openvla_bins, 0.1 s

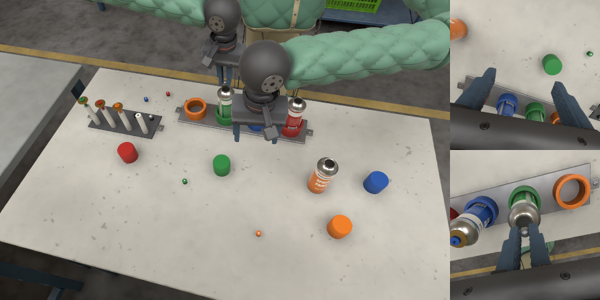R 0 -206 815, 3 53 85, -97 -19 15, 13. L 72 -31 645, 3 53 85, -100 -6 7, 76. Base. Camera 764, -3 -53 -85

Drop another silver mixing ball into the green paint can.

129 129 131 128 128 128 22 128 128 128 128 128 128 177 128 128 128
